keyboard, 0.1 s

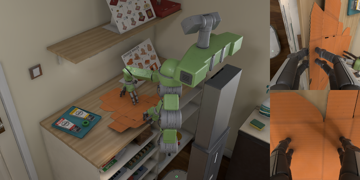R -51 1342 1754, 0 100 0, 72 0 -69, 126, tips 18 -74 146, 18 76 146, -18 75 146, -18 -74 147. L 79 1296 1459, -43 80 41, -58 -59 56, 0, tips 18 6 146, 18 -9 146, -18 -9 146, -18 7 146. Base. Camera 1357, 0 58 81, 100 0 0

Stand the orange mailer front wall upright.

R> index 0 -1 0 ring 0 0 -1 L> a10 r20 w8 k3 l3
